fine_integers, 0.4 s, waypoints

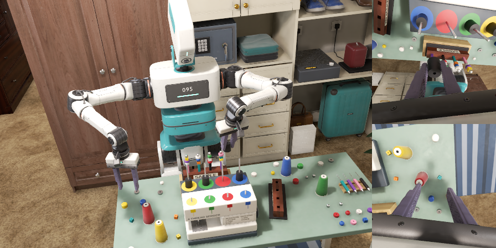R 465 -313 232, 1 0 -100, -27 -96 0, 61. L 405 133 330, -33 -9 -94, 25 -97 0, 30. Base. Camera 1663 -105 1270, -84 5 -54, 11 99 -9
46543,-31346,23193,31087,-4245,115,6146,40458,13308,33041,30247,3855,-5399,3028,0,0,0

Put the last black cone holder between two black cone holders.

46540,-31347,23176,31100,-4245,99,6147,47051,9766,35191,30259,3866,-5260,2236,4,-1,0
